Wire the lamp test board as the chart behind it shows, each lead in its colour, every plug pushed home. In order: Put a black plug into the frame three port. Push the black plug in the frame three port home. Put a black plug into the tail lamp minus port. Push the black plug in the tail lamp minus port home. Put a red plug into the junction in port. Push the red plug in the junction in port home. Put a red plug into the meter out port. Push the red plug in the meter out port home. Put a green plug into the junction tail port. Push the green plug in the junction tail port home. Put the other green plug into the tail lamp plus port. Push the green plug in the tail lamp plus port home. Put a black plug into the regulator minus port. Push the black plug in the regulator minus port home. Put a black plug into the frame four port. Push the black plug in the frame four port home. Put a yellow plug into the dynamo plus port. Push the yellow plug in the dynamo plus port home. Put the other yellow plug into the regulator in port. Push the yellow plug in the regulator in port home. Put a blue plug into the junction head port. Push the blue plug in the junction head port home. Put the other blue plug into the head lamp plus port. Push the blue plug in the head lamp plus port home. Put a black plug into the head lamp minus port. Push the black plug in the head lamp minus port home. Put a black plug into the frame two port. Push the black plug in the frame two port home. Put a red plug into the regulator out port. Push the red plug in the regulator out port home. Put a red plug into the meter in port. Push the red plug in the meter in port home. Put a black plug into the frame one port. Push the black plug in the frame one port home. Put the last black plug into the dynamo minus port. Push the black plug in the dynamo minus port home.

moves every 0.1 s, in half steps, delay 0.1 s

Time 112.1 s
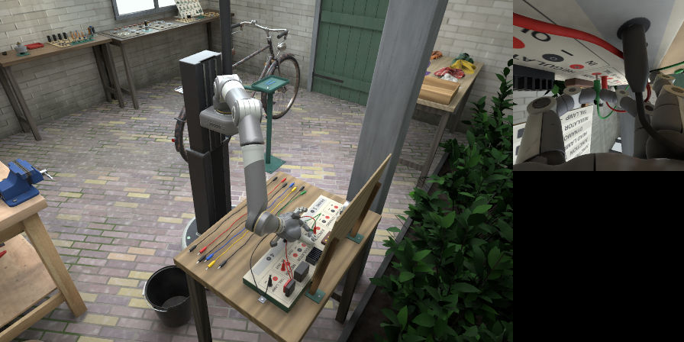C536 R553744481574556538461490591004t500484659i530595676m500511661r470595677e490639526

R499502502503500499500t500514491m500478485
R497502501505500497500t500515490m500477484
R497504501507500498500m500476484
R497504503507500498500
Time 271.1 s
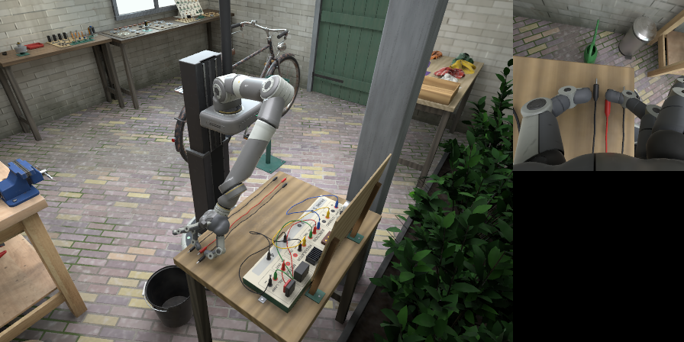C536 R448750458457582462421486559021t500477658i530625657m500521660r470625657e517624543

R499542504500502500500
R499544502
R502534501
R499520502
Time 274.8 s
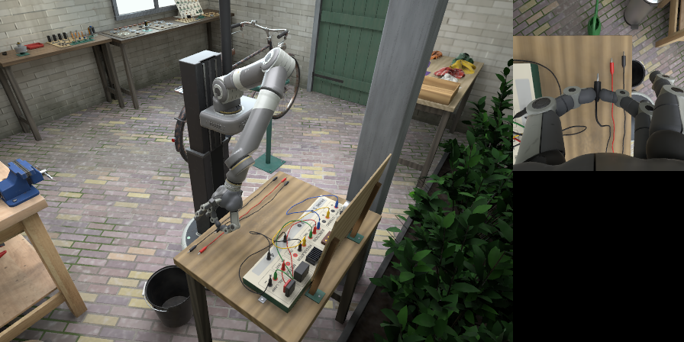C536 R471727472476596483428495569004t500483658i530595676m500511660r470595676e518600557

R619492549523516469500t500510494m500485491
R619496549523516469500
R621496550523516468500
R621496550523516468500
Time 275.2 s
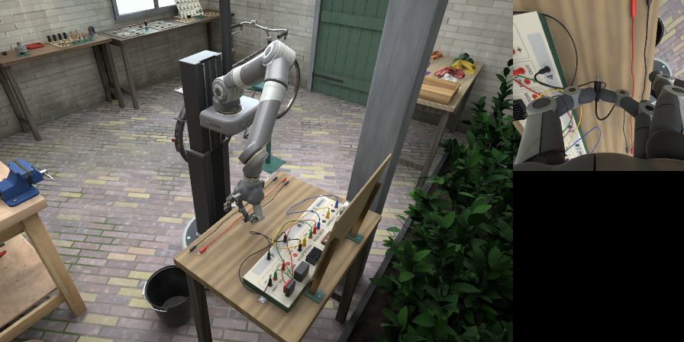C536 R498726484498600500436499577004t500483658i530594676m500511660r470595676e518597560

R619496549523516469500
R621496550523514469500
R621496550521516467500
R620494552521516467500
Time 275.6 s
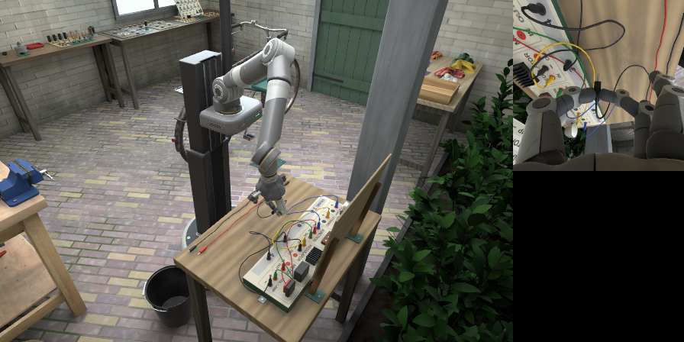C536 R521725493517598513444499583004t500483658i530594676m500511660r470595676e518596561

R620494552523516468500
R621496550523516468500
R619498549521516469500
R620498552521516469500
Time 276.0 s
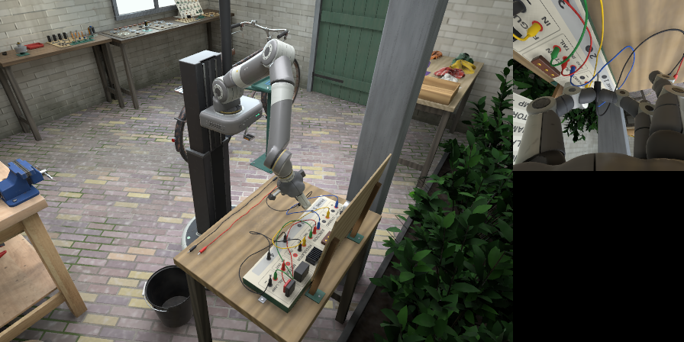C536 R551724506544586526455496589004t500483658i530594676m500511660r470595676e518597560

R619500553521516467500
R612508549521516467500
R600522543521516469500
R572544530516512476500
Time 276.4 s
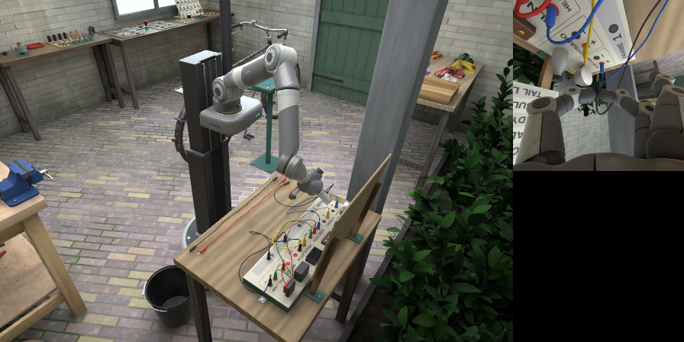C536 R576725517565569531464491593004t500483658i530594676m500511660r470595676e521603558

R541564517509508486500
R518570508505506491500
R505562504
R500542500
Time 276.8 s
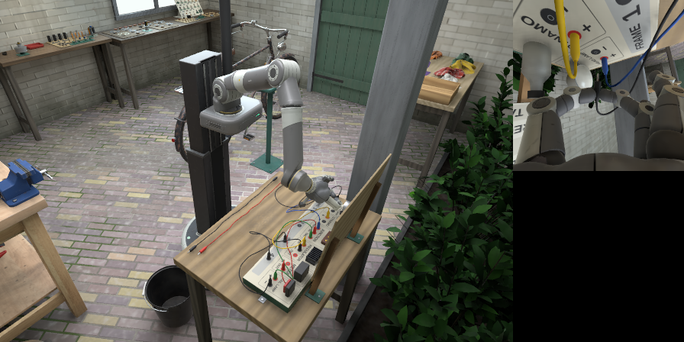C536 R585737521573560532468488594004t500483658i530594676m500511660r470595676e523615552

R500518500t500509495m500486492
Rt500506497i500499501m500490495r500499501
Rt500505497m500492496
R500500500501500498500
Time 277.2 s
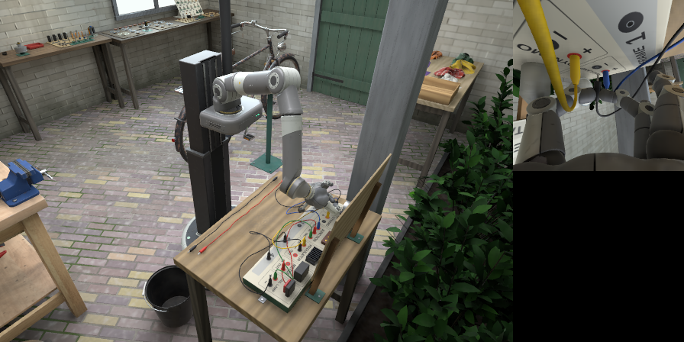C536 R584741521573560532468488594004t500483658i530594676m500511660r470595676e524617551

hold
hold
hold
hold
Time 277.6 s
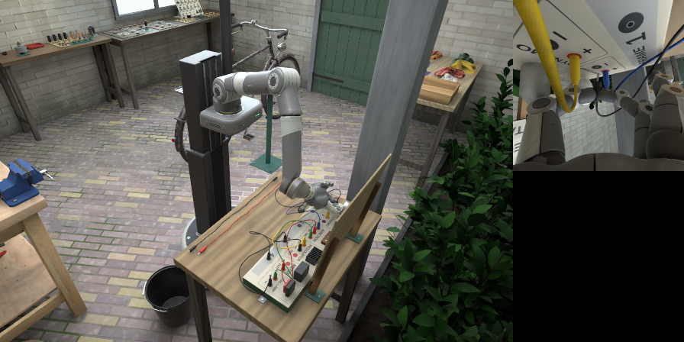C536 R584741521574559532468488594004t500483658i530594677m500511661r470594677e523617551

hold
hold
hold
R498508499501502496500
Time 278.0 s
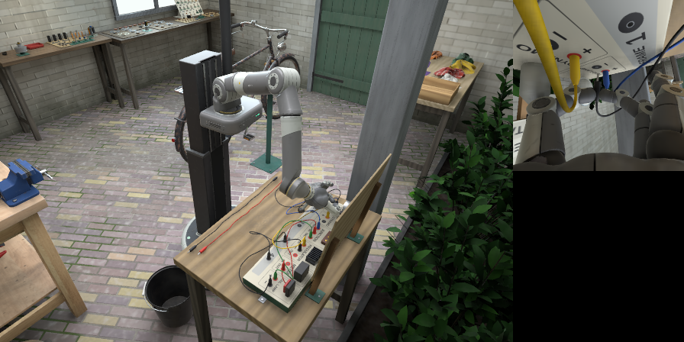C536 R584741521574559532468488594004t500483658i530594677m500511661r470594677e523617551

R495514496502502492500
R495514496502502492500
R500508500
R502506501
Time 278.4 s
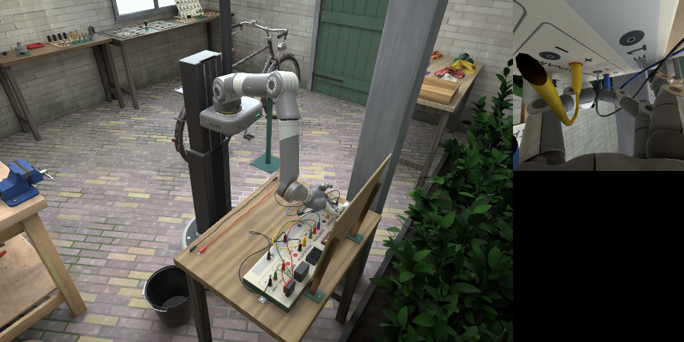C536 R584744520577556532469488594004t500483658i530594677m500511661r470594677e522621548

R500508500
hold
R500504500
Rt500506497i500501499m500491495r500501499
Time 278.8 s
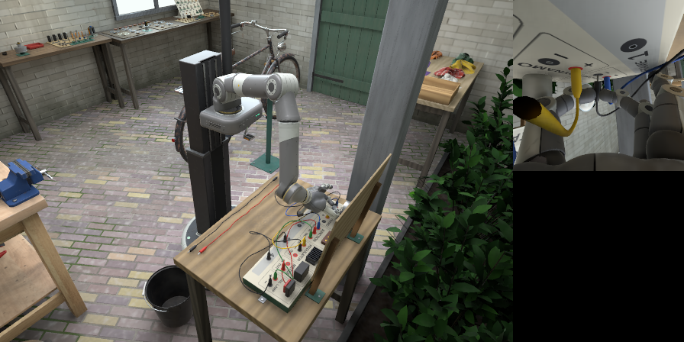C536 R584745520577555532469488594004t500483658i530594677m500511661r470594677e522621547

Rt500507496m500489494
Rt500508496m500488493
Rt500509495m500486492
Rm500485491
